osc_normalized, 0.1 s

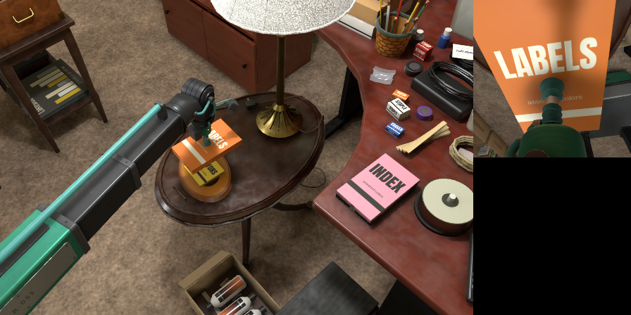R 794 216 716, 0 0 -100, 0 -100 0, 0. Camera 380 -457 1675, 37 48 -80, 74 -67 -6

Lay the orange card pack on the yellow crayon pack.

[-0.019, 0.039, -0.125, 0.000, 0.000, 0.000, 1.00]
